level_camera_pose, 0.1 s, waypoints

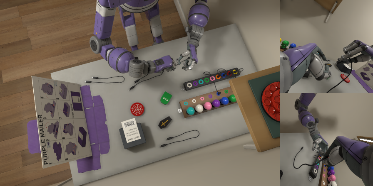R 174 1007 377, 57 81 -8, 74 -48 47, 0, tips 14 36 125, 16 55 126, 7 45 63, -10 43 55. L 223 1043 394, -72 35 -60, -51 32 80, 10, tips 18 -29 107, 17 -65 108, 7 -43 74, -10 -40 66. Base. Camera 1181, 1 97 23, 100 -1 0
R543752344557581492574452547000t500500500i500500500m500500500r500500500 L556761349428535440449532580010t500500500i500500500m500500500r500500500 B500500500

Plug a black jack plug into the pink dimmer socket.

R549756346551585491582455534000t502519493i504479492m500499500r500499501 L573770364452576456453520586011t500501500m500499500
